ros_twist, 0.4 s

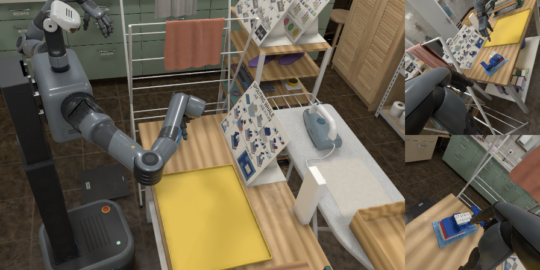R 470 -152 998, 0 0 -100, 10 99 0, 68, tips 17 -12 122, 28 100 125, 6 44 74, -13 40 66. L 280 410 1204, 0 0 -100, -66 75 0, 96, tips 17 13 122, 29 -106 123, 6 -107 125, -18 -107 121. Base. Camera -72 -1281 2129, 37 63 -68, 89 -44 7

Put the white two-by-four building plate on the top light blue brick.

right_twist: {linear: {x: 0.002, y: -0.150, z: 0.044}, angular: {x: 0.00, y: -0.01, z: -0.91}}
right_gripper: {position: 0.069}
right_thumb: {thumb_x: 0.000, thumb_y: 0.000, thumb_z: 0.000}
right_index: {index_x: 0.000, index_y: 0.000, index_z: 0.000}
right_middle: {middle_x: 0.000, middle_y: 0.000, middle_z: 0.000}
right_ring: {ring_x: 0.000, ring_y: 0.000, ring_z: 0.000}
left_twist: {linear: {x: 0.000, y: 0.000, z: 0.000}, angular: {x: 0.00, y: 0.00, z: 0.00}}
left_gripper: {position: 0.096}
left_thumb: {thumb_x: 0.000, thumb_y: 0.000, thumb_z: 0.000}
left_index: {index_x: 0.000, index_y: 0.000, index_z: 0.000}
left_middle: {middle_x: 0.000, middle_y: 0.000, middle_z: 0.000}
left_ring: {ring_x: 0.000, ring_y: 0.000, ring_z: 0.000}
cmd_vel: {linear: {x: 0.000, y: 0.000}, angular: {z: 0.000}}
